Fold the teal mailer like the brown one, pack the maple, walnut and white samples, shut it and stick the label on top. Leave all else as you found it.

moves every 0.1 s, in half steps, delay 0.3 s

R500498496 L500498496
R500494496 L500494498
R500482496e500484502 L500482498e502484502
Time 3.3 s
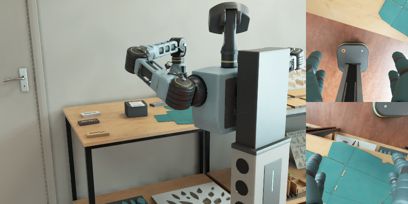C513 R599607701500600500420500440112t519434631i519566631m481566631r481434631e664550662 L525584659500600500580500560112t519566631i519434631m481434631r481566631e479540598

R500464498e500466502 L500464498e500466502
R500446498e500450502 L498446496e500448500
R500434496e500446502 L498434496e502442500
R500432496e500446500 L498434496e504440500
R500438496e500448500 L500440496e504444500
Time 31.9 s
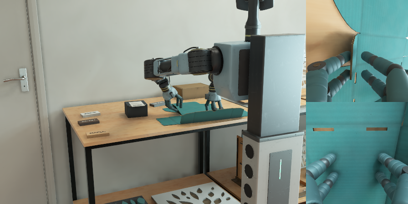C513 R581633723500600500528500404068t519458631i519542631m481542631r481458631e652560703 L531623736533589533587458527012t519513631i519485631m481483631r481515631e496553647

Lt500495500r500496500
Lt500496500i500501500r500496500
Lt500497500i500501500r500496500
Lr500496500
L498502498502498500500t500498499i500505499m500505499r500497499
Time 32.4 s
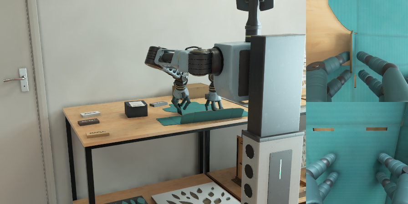C513 R581633723500600500528500404068t519458631i519542631m481543631r481458631e652560703 L535623735505591541595483527007t519506631i519483631m481483631r481510631e499543651

L499500490506498502500t500492496i500516494m500516494r500488494
L501496480508498502500t500485491i500527487m500527487r500478486
Rr500497500 L508494470t500481488i500531481m500529482r500473481
Rm500504501 L514494463504500500500r500475482
Rt500496500 L520496457i500530481m500527483
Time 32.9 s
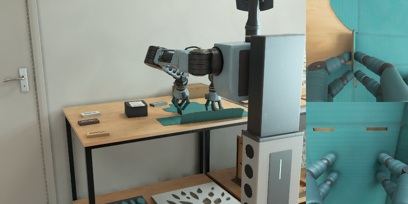C513 R581633723500600500528500404068t519458631i519542631m481543631r481458631e652560703 L535623734504590543595483527000t519502630i519487630m481490629r481502629e499543651

L530502454502492500500i500530482r500475482
Ri500496500 L542508454502476500500
Rm500503500r500496500 L554518461504462502500
Rm500503500 L560526471504452502500
Ri500496500m500502500 L559532483504450502500
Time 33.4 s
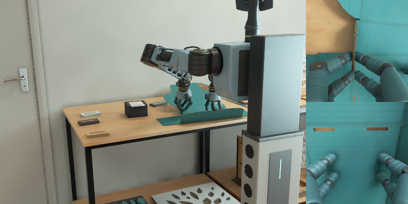C513 R581633723500600500528500404068t519459631i519543631m481544631r481458631e652560703 L539622726502589546594483530000t519501629i519488630m481491629r481501628e495540647

L550534493506450504500
Rt500496500i500496501m500502501 L540540496506460504500
L530550496502474500500
Rm500502501 L518548495
Rm500502501 L508536496
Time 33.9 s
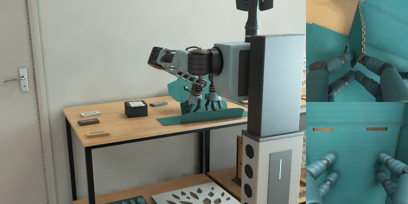C513 R581633723500600500528500404068t519458631i519542631m481543631r481458631e652560703 L549628722484587547579483558000t519501629i519488630m481491629r481501628e503544654

L506532498
hold
Ri500498501r500499501
hold
Rt500499501i500499501r500500501 Lt500481488i500530482m500524486
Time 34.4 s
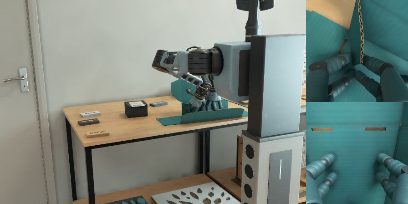C513 R581633723500600500528500404068t519456631i519540631m481542631r481456631e652561703 L551631721479586547574483564000t519501629i519488630m481493627r481502629e508548657

Rt500499500 L506528500498500498500
Ri500500501r500501500
Rt500499500i500499500m500501500
Rt500504500i500494500m500494500r500507500
Rt500506500i500492500m500492500r500509500 L506524500
Rt500505500i500494500m500493500r500507500 L506520500
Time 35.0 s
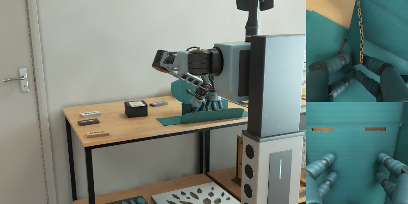C513 R581633723500600500528500404068t519457631i519541631m481542631r481457631e652561703 L551631721479586547575483564000t519501629i519488630m481493627r481503629e508548657

Rt500504500i500496500m500495500r500506500 L506514500
Rt500503500i500497500m500496500r500504500 L506510500
L508510498496500496500e504498502
Ri500497501m500496501r500503501 L508512498494500496500
Rt500501501i500497501m500497501r500502501 L508512496494500494500
Ri500498501 L508512494494502494500
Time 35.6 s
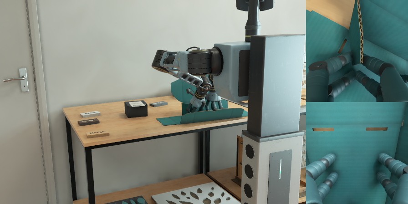C513 R581633723500600500528500404068t519458630i519542630m481543630r481458630e652561703 L551631721479586547575483564000t519501629i519488630m481493628r481502629e508548657

L508512492494502494500
Rr500501501 L510512493494502494500
L510516493
Rm500497501 L508520492
L508526492
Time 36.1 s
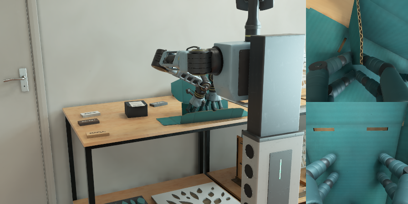C513 R581633723500600500528500404068t519459631i519543630m481544630r481459631e652560703 L551631721482588544574483565000t519501629i519488630m481493628r481502629e507547657

L508530492
hold
hold
hold
R504496500t500500501i500499500r500501500
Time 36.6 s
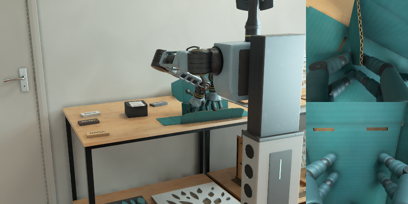C513 R581633723500600500528501404068t519458631i519543630m481544631r481458631e652560703 L551631721483588544574482565000t519501629i519488630m481493627r481503629e507548656

R510464503498506502500t500506500i500493500m500493500r500506500
R531448512487530511500t500512500i500487500m500487500r500512500 L508530494496500500500
R557442521475558523500t500511500i500487501m500488500r500512500e586482499
R577452526464580530500t500512500i500488500m500488500r500512500
R585458530462588534500t500512500i500488500m500488500r500512500
R584468536460590536500t500511500i500489500m500488500r500512500
